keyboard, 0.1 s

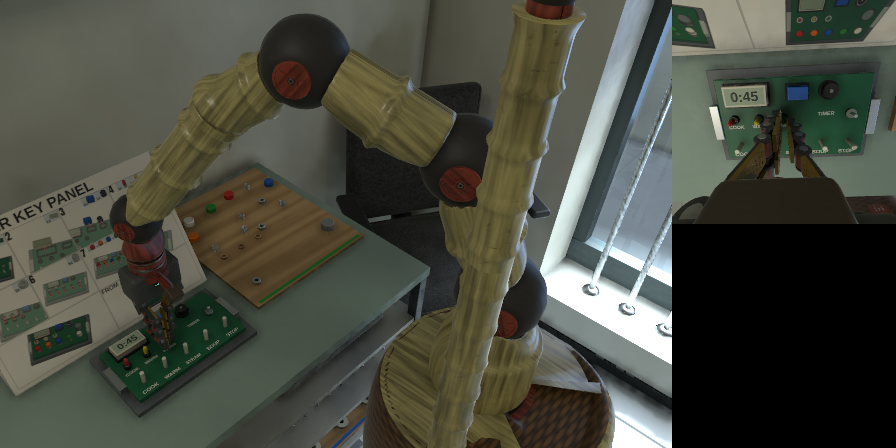R -302 892 760, 0 100 -1, 69 0 72, 9. Base. Camera 946, 1 63 78, 100 -2 0

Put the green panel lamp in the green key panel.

> z8
